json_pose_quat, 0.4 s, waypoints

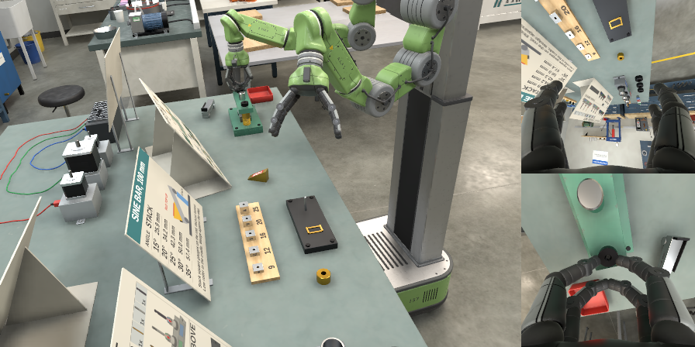R 527 -347 120, 0 0 -100, 95 -31 0, 18, tips 19 -17 145, 18 18 145, -18 4 140, -18 -4 140. L 534 434 286, 30 57 -76, -88 47 0, 126, tips 18 74 147, 18 -74 147, -18 -74 147, -18 74 147. Base. Camera 829 1263 737, -18 -82 -54, -96 26 -8
{"right": {"position": [0.527, -0.347, 0.120], "rotation": [0.000, -0.810, -0.587, 0.001], "gripper": 0.018, "thumb": [0.019, -0.017, 0.145], "index": [0.018, 0.018, 0.145], "middle": [-0.018, 0.004, 0.140], "ring": [-0.018, -0.004, 0.140]}, "left": {"position": [0.534, 0.434, 0.286], "rotation": [0.295, -0.483, 0.805, 0.175], "gripper": 0.126, "thumb": [0.018, 0.074, 0.147], "index": [0.018, -0.074, 0.147], "middle": [-0.018, -0.074, 0.147], "ring": [-0.018, 0.074, 0.147]}, "base": [0.000, 0.000, 0.000]}

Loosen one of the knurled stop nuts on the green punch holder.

{"right": {"position": [0.545, -0.342, 0.120], "rotation": [0.002, -0.469, -0.883, -0.001], "gripper": 0.004, "thumb": [0.018, 0.021, 0.121], "index": [0.018, -0.033, 0.105], "middle": [-0.018, -0.032, 0.110], "ring": [-0.018, 0.032, 0.110]}, "left": {"position": [0.535, 0.435, 0.285], "rotation": [0.294, -0.484, 0.806, 0.175]}}
